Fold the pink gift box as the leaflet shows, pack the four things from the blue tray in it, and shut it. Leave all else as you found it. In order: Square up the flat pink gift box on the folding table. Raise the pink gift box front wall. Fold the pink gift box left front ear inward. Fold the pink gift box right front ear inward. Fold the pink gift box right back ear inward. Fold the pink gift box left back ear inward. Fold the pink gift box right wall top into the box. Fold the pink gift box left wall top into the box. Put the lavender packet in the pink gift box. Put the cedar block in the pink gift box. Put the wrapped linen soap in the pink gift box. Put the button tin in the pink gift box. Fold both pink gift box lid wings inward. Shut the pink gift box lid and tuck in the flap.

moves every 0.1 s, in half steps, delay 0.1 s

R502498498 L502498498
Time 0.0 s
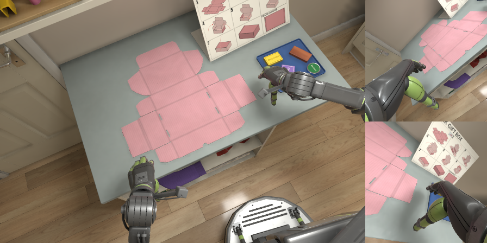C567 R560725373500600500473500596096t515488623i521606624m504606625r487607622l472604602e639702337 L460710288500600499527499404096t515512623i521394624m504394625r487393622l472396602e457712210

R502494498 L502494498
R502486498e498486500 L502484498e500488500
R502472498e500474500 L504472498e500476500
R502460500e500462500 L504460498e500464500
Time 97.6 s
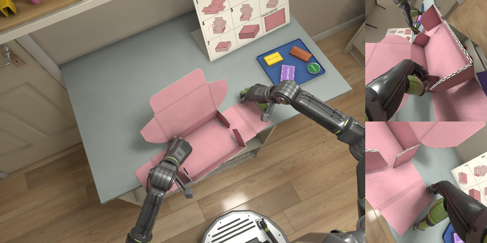C567 R552749366514599501419511558096t516488623i521605625m505605626r487607622l472604602e625705310 L477743320473590533431506427000t517453620i523441625m503444623r487447621l472444609e444723223

R528508457496504496500 L500508504498502502500
R519506469494504496500i501501500m500498500 L498508502498502500500
R511500484m500499500 L498512500
R504494498 L498516500
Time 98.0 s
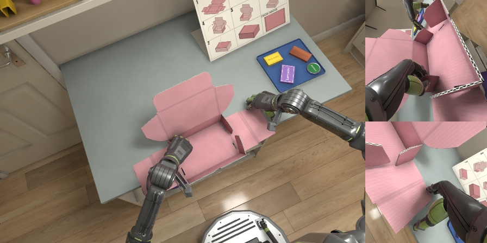C567 R556749358514599499421512560096t516488623i521606624m505604626r487607622l472604602e634705306 L477743322473590534430506428000t517453620i523441625m503444623r487447621l472444609e445723224

R498486506i500499500m499500500 L498520498
R496478508m499501500 L498524498
R496460508i500502499m500503499 Lt502472483i497522490m501508497r501503499
R496448506 Lt503473483
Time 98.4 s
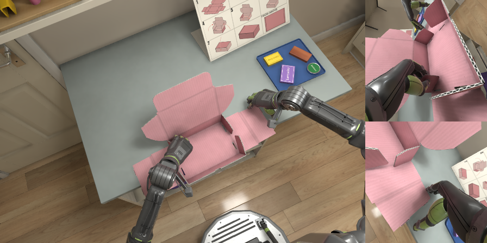C567 R556744360516599498421514560096t516488623i521601626m504605626r487607622l472604602e632703308 L478744322473590535431507428000t517452619i522440625m504444623r488447620l473445609e445723223

R496462502
R498484500
L494522496
hold
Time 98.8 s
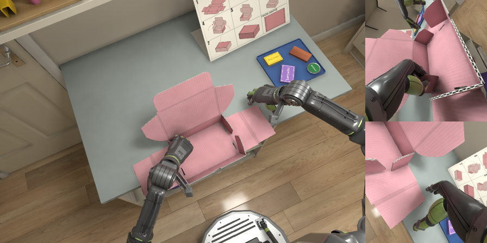C567 R556739360516599498421514560096t516488623i521602625m504606625r487607622l472604602e632701309 L478744322473590535430507429000t516452619i519440625m504444624r488447621l473444609e445723224

hold
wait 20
R504496490504486508500t499516502i500493500m500490500r500490500l500493504 L494526496
R509492480505472514500t499518502i500490500m500487500r500488500l500491505 L494528496
R513490475507468516500t500515501i500489500m500487500r500490499l500491504
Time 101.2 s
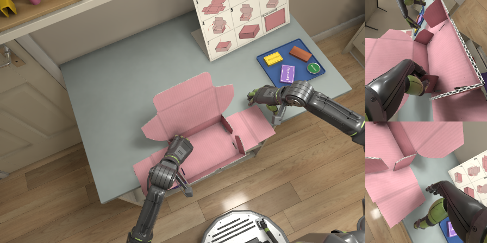C567 R557739358511599501415508552080t515500624i521595626m504597625r487598622l472598606e636701306 L478744322473590536430508429000t516452619i519440625m504444624r488447621l473445609e445724223

R511490476507468518500t500505500i500492499m500489500r500490499l500491504
R513490479505468518500t500503500i500496500m500495501r500495500
R513492479505468518500t500503500i500501500m499500500r500495500
R517492477507470520500t500508500i500499500m499500500r500497500
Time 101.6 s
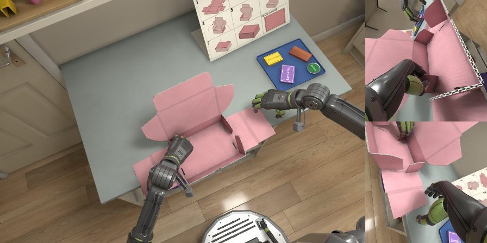C567 R560737353496600507405494530066t515507625i521589626m504589626r487590621l472589609e645699301 L478744322473590536430508429000t516452619i519440625m504444624r488447621l473444609e445724223

R521494477507472524500t500499500i500500499
R525496477507474526500t500508500i500494500m500496500
R531498479507478528500t500496500i500499500m500498500
R535498482507482530500
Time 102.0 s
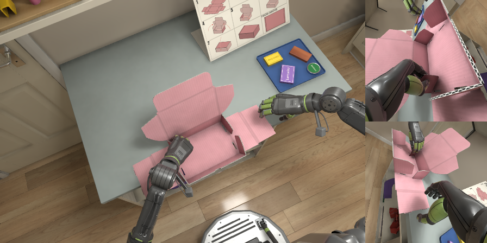C567 R565736349474596510404473512058t515512625i521585625m504587625r487587621l472589609e655696292 L478744322473590536430508429000t516452619i519440625m504444624r488447621l473444609e445724223

R539502482506486532500t500495500
R537508480506490534500
R535516478506494536500
R527528471508498536500
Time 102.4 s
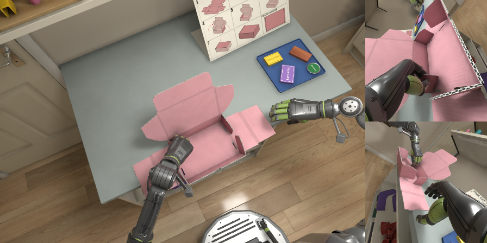C567 R573737345450586512414449503064t515507625i521587625m504587625r487587621l472589609e661698282 L478744322473590536430508429000t516452619i519440625m504444624r488447621l473444609e445724223

R520540465510502535500
R512552459512506533500
R504560454512508533500e464598410
R496568450512510533500
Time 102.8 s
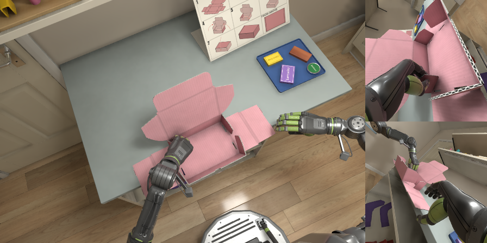C567 R576747337430568522430428501064t515507625i521587625m504587625r487587621l472589609e658715264 L478744322473590536430508429000t516452619i519440625m504444624r488447621l473444609e445724223

R492574450513512531500
R488582453513514529500
R484590461511512527500e412574446
R477598481505506516500e415560484
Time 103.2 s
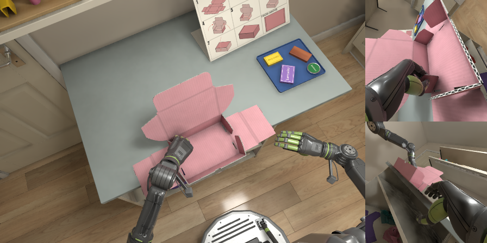C567 R574763327420548535448414500064t515507625i521587625m504587625r487587621l472589609e642733247 L478744322473590536430508429000t516452619i519440625m504443624r488447621l472444609e445724223

R474594499502502506500e431540521
R482560505
hold
R498502502
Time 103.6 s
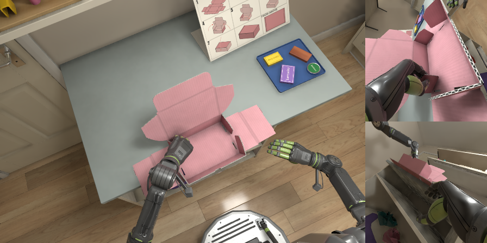C567 R571776327418545536451413499064t515507625i521587625m504587625r487587621l472589609e632739251 L478744322473590536430508429000t516452619i519440625m504444624r488447621l472444609e445724223

hold
hold
R469496517
R445490529
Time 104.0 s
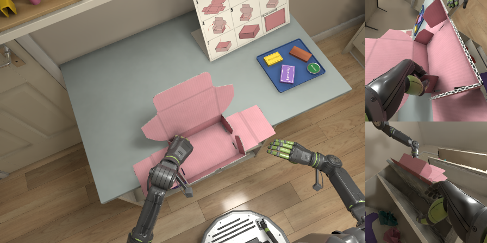C567 R569776328419546536451413499064t515507625i521587625m504587625r487587621l472589609e631739251 L478744322473590536430508429000t516452619i519440625m504443624r488447621l472444609e445724223

R451476530
R477464521500498498500
R499452516498496500500
R511444517496492500500e535482516
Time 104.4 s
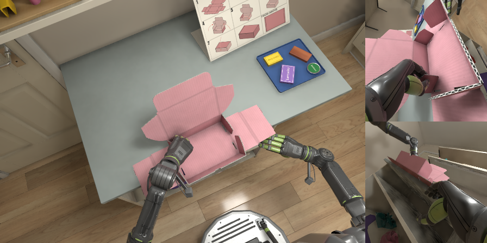C567 R563769333418546534450413499064t515507625i521587625m504587625r488587621l472589609e631739254 L478744322473590536430508429000t516452619i519440625m504443624r488447621l472444609e445724223

R507438514494486500500e537478526
R497436514494482500500e530478533
R489436512494480500500e524478539
R486436509494478500500e520476541
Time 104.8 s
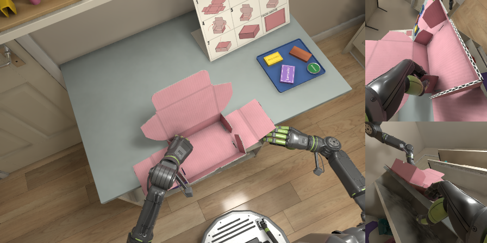C567 R563756335415548522450413496063t515507625i521587625m504585625r488587621l472589609e638734261 L478743322473589536430508429000t515452619i519440625m504443624r488447621l472444609e445724224

R480436507492476498500e516476547
R476438505492476496500m500503500e512476551
R474438505492474496500e507476554
R470440503494472496500m500503500e499476558
